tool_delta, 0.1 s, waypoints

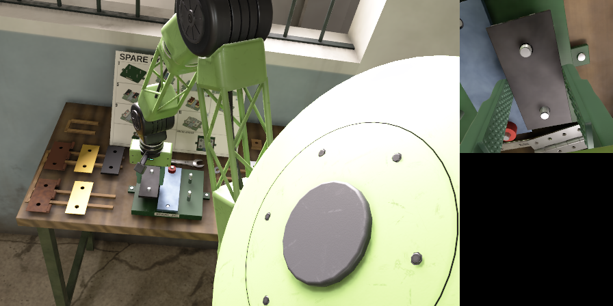R -87 954 861, 1 100 -1, -100 1 -1, 52. Base. Camera 1003, 11 68 73, 99 -15 0

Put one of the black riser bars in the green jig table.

R500500502500499500487 B500500500
